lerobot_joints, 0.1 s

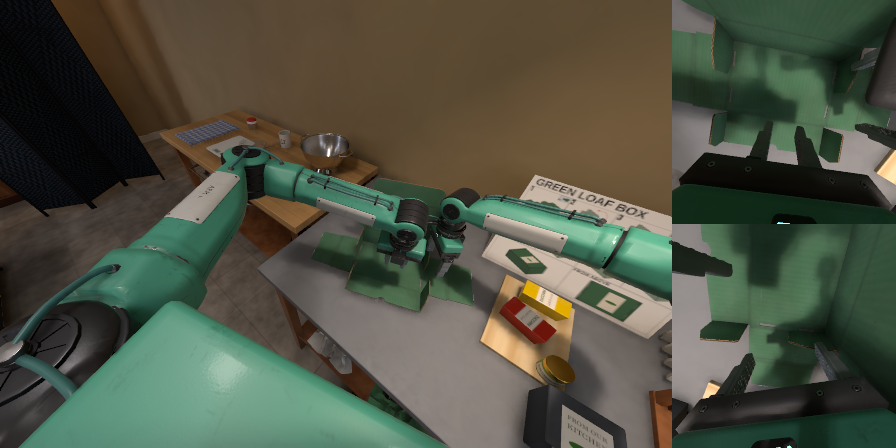R joints 87 22 -104 84 91 -77 -50, 620 -78 83, -5 -2 -100, 92 38 -6, 88. L joints 84 23 -98 107 71 -82 90, 542 32 111, 19 1 -98, 8 -100 0, 32. Torso joints 712. Base. Head 24 45. Camera 127 33 646, 64 29 -71, 41 -91 0
{"right_j1.pos": 87.2, "right_j2.pos": 21.9, "right_j3.pos": -103.9, "right_j4.pos": 84.2, "right_j5.pos": 90.8, "right_j6.pos": -77.3, "right_j7.pos": -49.9, "right_grip.pos": 80, "left_j1.pos": 84.3, "left_j2.pos": 23.5, "left_j3.pos": -98.0, "left_j4.pos": 106.7, "left_j5.pos": 70.6, "left_j6.pos": -81.6, "left_j7.pos": 90.5, "left_grip.pos": 29, "t1.pos": 712.2, "forward.pos": 0.0, "left.pos": 0.0, "turn_left.pos": 0.0, "pan.pos": 24.0, "tilt.pos": 45.0}

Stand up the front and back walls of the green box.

{"right_j1.pos": 86.2, "right_j2.pos": 21.0, "right_j3.pos": -104.3, "right_j4.pos": 82.2, "right_j5.pos": 91.7, "right_j6.pos": -77.9, "right_j7.pos": -51.6, "right_grip.pos": 81, "left_j1.pos": 83.7, "left_j2.pos": 18.9, "left_j3.pos": -100.4, "left_j4.pos": 114.4, "left_j5.pos": 63.5, "left_j6.pos": -84.6, "left_j7.pos": 103.5, "left_grip.pos": 3, "t1.pos": 712.5, "forward.pos": 0.0, "left.pos": 0.0, "turn_left.pos": 0.0, "pan.pos": 24.0, "tilt.pos": 45.0}
